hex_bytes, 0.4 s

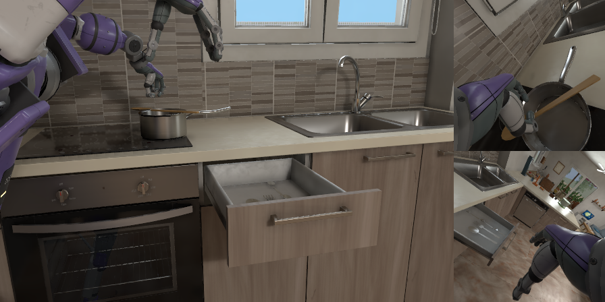R -80 -4 686, 0 100 0, 97 0 24, 96, tips 15 -12 123, 21 106 124, 4 106 125, -13 107 122. L -263 146 1348, 1 100 1, -39 1 -92, 13, tips 17 -28 106, 17 -67 108, 6 -43 74, -10 -40 66. Camera 456, 0 25 97, 100 2 0

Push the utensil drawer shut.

800800800800800800000800800800800800800800800800800800800C149747B8A0286495CDE5800800800800800800800800800800800800
